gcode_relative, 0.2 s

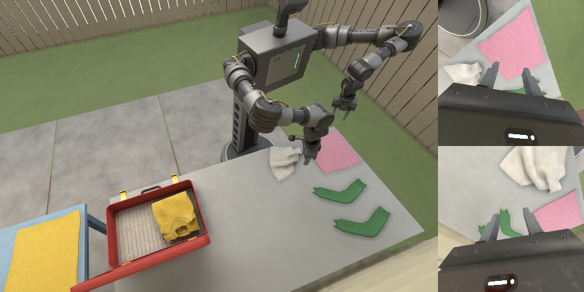R 525 -127 232, 6 6 -100, -81 58 -1, 50. L 414 214 233, 13 0 -99, 82 56 10, 50. Base. Camera 816 -744 1146, -51 26 -82, 49 87 -3

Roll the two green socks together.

M100 (base) 57.0 0.0 0.0
